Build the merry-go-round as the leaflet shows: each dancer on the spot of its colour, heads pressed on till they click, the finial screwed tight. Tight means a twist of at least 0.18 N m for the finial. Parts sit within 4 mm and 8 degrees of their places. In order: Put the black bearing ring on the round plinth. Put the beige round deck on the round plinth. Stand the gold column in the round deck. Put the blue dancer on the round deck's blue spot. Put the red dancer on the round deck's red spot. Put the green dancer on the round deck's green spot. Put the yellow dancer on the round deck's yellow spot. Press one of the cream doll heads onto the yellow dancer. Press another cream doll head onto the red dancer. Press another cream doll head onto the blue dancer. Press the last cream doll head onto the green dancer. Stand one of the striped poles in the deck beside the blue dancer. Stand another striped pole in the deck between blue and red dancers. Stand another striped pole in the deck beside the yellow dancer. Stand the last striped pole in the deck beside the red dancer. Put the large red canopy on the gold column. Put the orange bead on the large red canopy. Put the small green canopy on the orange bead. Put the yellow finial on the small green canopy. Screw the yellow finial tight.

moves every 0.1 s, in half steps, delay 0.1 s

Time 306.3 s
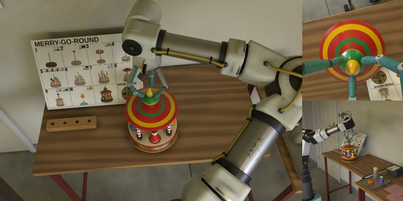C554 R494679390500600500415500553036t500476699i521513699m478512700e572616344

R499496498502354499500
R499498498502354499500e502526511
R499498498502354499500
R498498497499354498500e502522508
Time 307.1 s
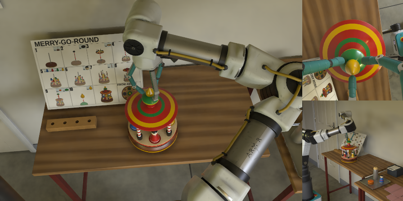C554 R494680390500600500447500415036t500476699i521513699m478512700e573623347

R498496497500356500500
R497498499500362500500e503520505
R499498498500398500500
R498496497502440499500
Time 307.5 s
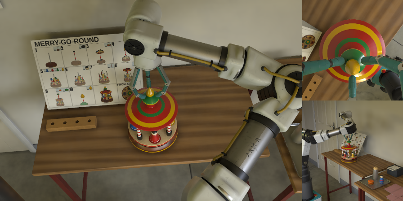C554 R494679390500600500521500402036t500476699i521513699m478512700e573626349

R498498497
hold
hold
hold
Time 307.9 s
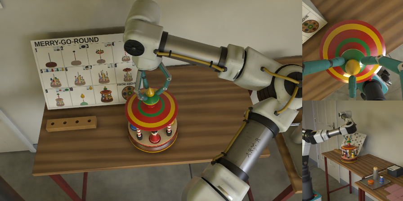C554 R494679390500600500546500411036t500476699i521513699m478512700e573626349

Rt500502500i498499500m504498499
Rt500504500i496498500m506497499
Rt500504500i496498500
Rt500504500i496498500m504498500
Rt500504500i496498500m500501500
